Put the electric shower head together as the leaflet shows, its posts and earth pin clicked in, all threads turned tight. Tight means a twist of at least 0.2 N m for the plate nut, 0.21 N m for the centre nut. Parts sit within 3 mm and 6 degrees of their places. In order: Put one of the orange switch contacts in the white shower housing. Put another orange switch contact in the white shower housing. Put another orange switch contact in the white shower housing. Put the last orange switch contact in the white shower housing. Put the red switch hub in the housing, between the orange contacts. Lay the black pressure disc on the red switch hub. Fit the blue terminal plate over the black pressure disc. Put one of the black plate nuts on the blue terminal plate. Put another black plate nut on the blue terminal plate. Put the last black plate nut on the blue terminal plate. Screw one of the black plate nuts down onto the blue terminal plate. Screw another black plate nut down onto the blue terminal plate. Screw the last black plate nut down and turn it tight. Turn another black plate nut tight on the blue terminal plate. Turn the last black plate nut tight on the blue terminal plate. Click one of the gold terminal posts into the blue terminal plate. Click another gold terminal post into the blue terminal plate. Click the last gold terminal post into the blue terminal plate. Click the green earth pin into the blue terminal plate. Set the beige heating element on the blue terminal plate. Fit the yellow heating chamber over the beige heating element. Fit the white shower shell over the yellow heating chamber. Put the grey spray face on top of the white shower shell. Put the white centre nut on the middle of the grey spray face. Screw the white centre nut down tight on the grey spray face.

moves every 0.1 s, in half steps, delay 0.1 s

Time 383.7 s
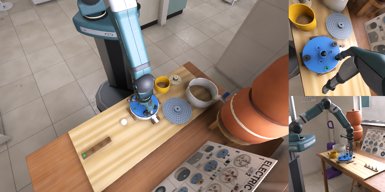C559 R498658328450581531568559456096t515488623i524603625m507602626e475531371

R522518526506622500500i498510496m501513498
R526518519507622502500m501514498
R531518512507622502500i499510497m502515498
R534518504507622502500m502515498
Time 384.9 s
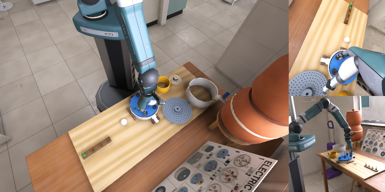C559 R517658323560580499420560502096t515488623i524608624m506605625e478531373

hold
Ri500503499
Ri499502499m503518496
R500520500
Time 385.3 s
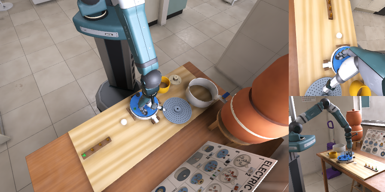C559 R517658321558581487422559519096t515488623i525608623m507606625e479531373

R500508500i499501499
R500496503497494497500i498501500m502518496
R501494513497454497500i499499501
R498500527497410497500i500497502m501513497
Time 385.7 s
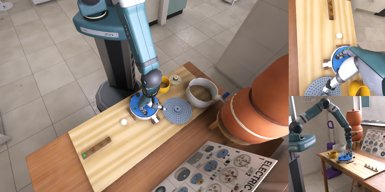C559 R517656322559580495420559509096t515488623i523610623m508615624e478529374

R492504532497386497500m500507498
R487506532499382499500i500498501m500504499
R480506528500380500500m500502499
R475504523500380500500m500501499
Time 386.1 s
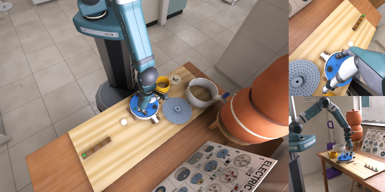C559 R514656331545580541440560447096t515488623i524607624m507614624e476528374

R470504518499380499500m501501500
R467504512499380499500m501500500
R466502505500380500500m500499500
R466502496500382500500m500499500
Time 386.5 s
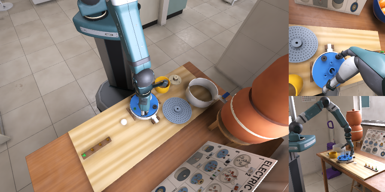C559 R506657334498580560503560420096t515488623i524606624m507612625e475528373

R466502491500382500500m500498500
R468502484500380500500m500498501
R474500478500380500500m500497501
R479500473501380501500m500497500
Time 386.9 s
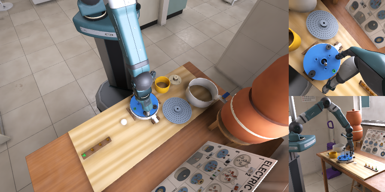C559 R498657330453580537563560450096t515488623i524606624m507609625e474530371

R487500469500382500500
R494500467500382500500
R501500466500380500500
R508500468500380500500
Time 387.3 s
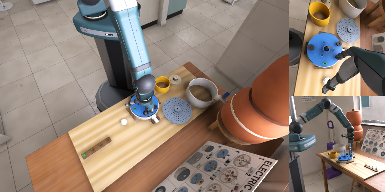C559 R496657321441580488578560515096t515488623i524606624m507607625e475532371

R513500471500382500500
R519500474500382500500
R526500478500382500500
R529502484500388500500
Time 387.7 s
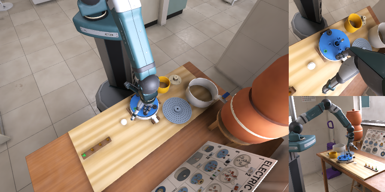C559 R501657314470580448539560570096t515488623i524606624m507607625e477533371

R520514492500428500500
R504526499500480500500
R487522504500544500500
R474522508500592500500m499503501
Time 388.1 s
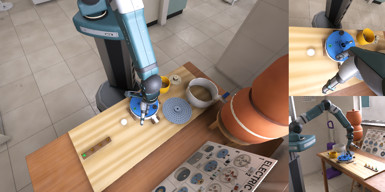C559 R503658314480580444525560576096t515488623i523603625m506603625e478534371

R470520515497616500500
R473520521497622500500i501504499m500505501
R475520523497622500500i501505498m500507500
R481520529497622500500i501506498m500508500
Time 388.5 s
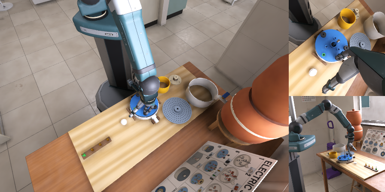C559 R497658319445580476573560532096t515488623i523602626m507602625e477534370

R487520532500622500500i501507498m500509500
R494520534500624500500i501508497m500510499
R502520534503624500500i501509497m499511499
R509520533504622502500m499512499
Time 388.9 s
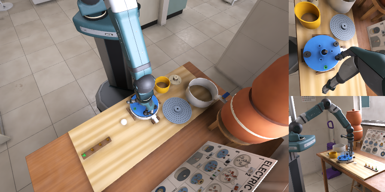C559 R497658328447581525572558463096t515488623i524602626m507602626e475531371

R516520529506622500500i501510496
R522518523507622502500i501510496m499513498
R526518519507622502500i501511496m499514498
R531518512507622502500i501511496m499515498
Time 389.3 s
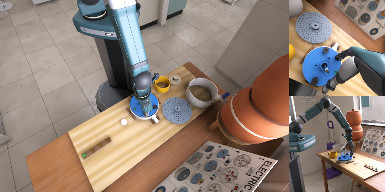C559 R504658333487582556521557421096t515488623i524604625m506602626e475529372

R532520505507622502500m499516498
R533520497508624503500i501509496
R530520491508622503500m501516497
R526522484507622502500m501517497
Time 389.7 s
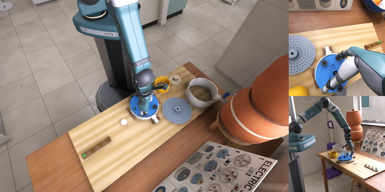C559 R512658331536580547454559434096t515488623i524608624m505603625e476529373

R522522479506620503500m502517497
R518522475504622502500i501506497m502518497
R511522471504622502500m502518497
R503524472501614501500i500505498
